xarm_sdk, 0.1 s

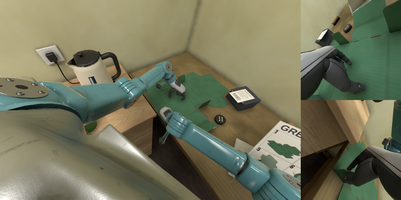R 395 147 57, 34 -16 -93, 42 91 0, 6, tips 15 31 125, 16 62 126, 7 44 74. L 574 207 17, 2 1 -100, -36 93 0, 42, tips 17 -8 125, 15 -86 125, 6 -43 74. Base. Head 38 53. Camera 104 45 617, 47 37 -80, 62 -78 0
right.set_servo_cartesian([394.9, 146.7, 57.0, -179.7, 21.8, 155.3])
right.set_gripper_position(55)
right.move_thumb(15.5, 31.4, 124.7)
right.move_index(15.6, 61.8, 125.9)
right.move_middle(6.5, 43.6, 73.8)
left.set_servo_cartesian([573.7, 206.6, 17.2, 180.0, 1.1, -158.7])
left.set_gripper_position(371)
left.move_thumb(16.6, -7.7, 124.8)
left.move_index(15.1, -85.7, 125.3)
left.move_middle(6.5, -43.4, 74.1)
base.move(0.0, 0.0, 0.0)
head.move(38.4, 53.3)

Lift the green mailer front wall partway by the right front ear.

right.set_servo_cartesian([399.0, 145.5, 49.1, -179.8, 21.8, 155.3])
right.set_gripper_position(0)
right.move_thumb(15.4, 36.4, 124.7)
right.move_index(16.6, 54.7, 126.0)
right.move_middle(6.5, 43.4, 73.4)
left.set_servo_cartesian([568.4, 207.2, 3.9, 179.5, 0.5, -158.8])
left.set_gripper_position(369)
left.move_thumb(18.6, -8.9, 125.2)
left.move_index(16.1, -88.1, 125.5)
left.move_middle(6.5, -43.4, 73.7)
base.move(-0.1, 0.0, 0.0)
head.move(38.3, 53.3)
